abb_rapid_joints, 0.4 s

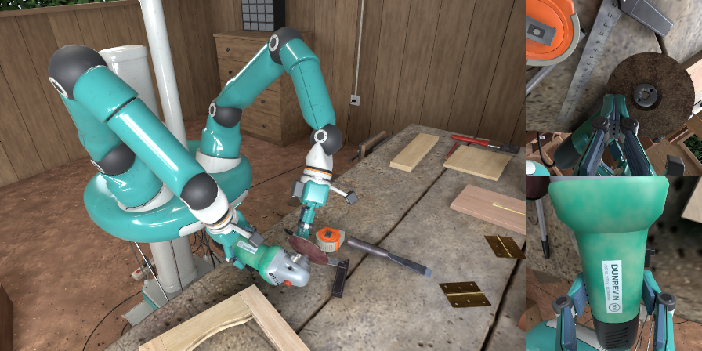R joints -1 32 118 9 29 -10, 450 -106 814, 3 41 -91, 7 -91 -41, 58. L joints -13 45 96 23 32 39, 547 -24 848, 12 -56 -82, 69 -55 47, 0. Torso joints 469. Camera 912 -498 1362, -61 61 -50, 73 68 -6
T_ROB_R: MoveAbsJ [-1.4,31.7,117.8,8.7,28.7,-9.9], vmax, fine, tool0;
T_ROB_R: g_MoveTo 58.4;
T_ROB_L: MoveAbsJ [-12.9,44.6,95.6,23.0,32.0,38.8], vmax, fine, tool0;
T_ROB_L: g_MoveTo 0.0;
Set_torso [469.1];

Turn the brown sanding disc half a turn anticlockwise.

T_ROB_R: MoveAbsJ [-1.4,31.6,117.8,8.9,28.8,-10.5], vmax, fine, tool0;
T_ROB_R: g_MoveTo 49.0;
T_ROB_L: MoveAbsJ [-15.3,44.2,91.3,19.4,35.7,44.8], vmax, fine, tool0;
T_ROB_L: g_MoveTo 0.1;
